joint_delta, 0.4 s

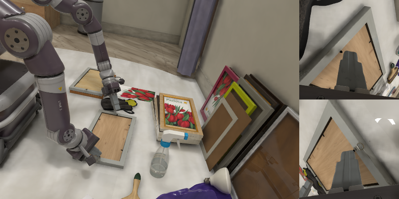R joints 2 68 42 63 -59 -36 -79, 509 -92 56, 43 49 -76, -50 -57 -66, 0. L joints 22 85 15 62 -95 -39 -60, 550 234 57, 42 -51 -75, 47 -58 66, 0. Torso joints 87. Camera 581 -726 655, 11 87 -48, 98 -3 18

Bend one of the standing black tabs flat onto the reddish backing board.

R500522490484495502507500 L502527488477489499513501
